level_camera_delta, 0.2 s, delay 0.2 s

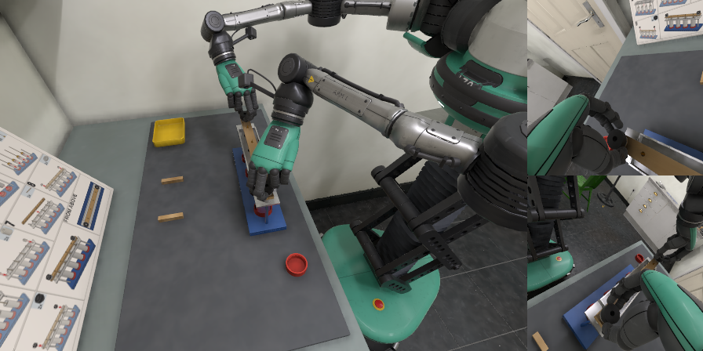R -55 391 632, 0 100 0, 57 0 -82, 26, tips 14 26 124, 24 67 125, 6 67 125, -10 43 56, -22 42 51. L 1 393 361, -1 100 1, 44 0 90, 26, tips 14 -26 124, 24 -67 125, 5 -68 125, -10 -43 56, -22 -42 51. Base. Camera 551, 0 71 70, 100 0 0

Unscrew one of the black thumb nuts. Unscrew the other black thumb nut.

R501500502500598501510t501496500i500507500m500505500r500499504l500499503 L501500500499597501511t501506500i500495500m501495500r500501504l501502505 B500500500
